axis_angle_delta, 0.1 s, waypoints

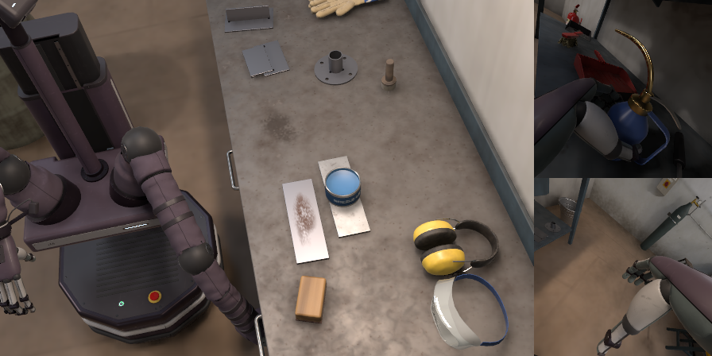R 483 -69 959, 0 0 -100, 100 0 0, 114, tips 15 -24 137, 21 109 141, 4 109 141, -13 110 136, -28 111 118. L 388 614 315, 19 90 -39, 97 -24 -7, 69, tips 16 -2 140, 21 -86 141, 4 -86 140, -13 -85 136, -27 -83 121. Camera 1244 515 2213, -59 1 -81, 17 98 -11

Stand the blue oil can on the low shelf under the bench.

right position: 0.0 -0.1 0.0; rotation: 0.49 -0.87 -0.05 0.1
left position: -0.1 0.0 0.0; rotation: 0.89 -0.43 0.13 0.1; gripper: 7.4; thumb: 0.0 0.3 0.0; index: 0.0 -0.4 0.0; middle: 0.0 -0.4 0.0; ring: 0.0 -0.4 0.0; little: 0.0 -0.5 0.0
